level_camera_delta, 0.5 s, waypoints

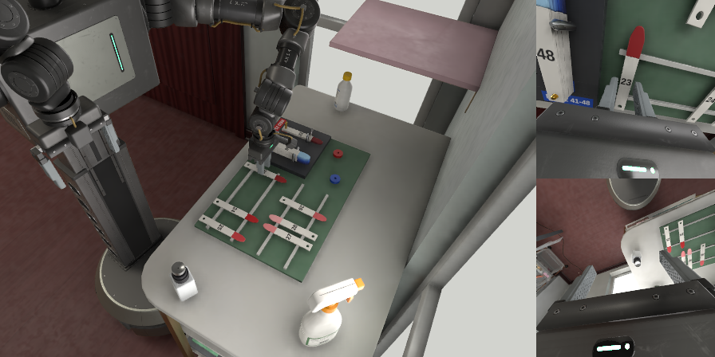R -338 548 487, 0 100 0, 63 0 78, 110. L 4 909 801, 0 100 0, -49 0 -87, 27. Base. Camera 952, 2 77 64, 100 -2 0

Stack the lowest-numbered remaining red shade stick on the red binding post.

R500500500 L500513499500500500500 B500500500
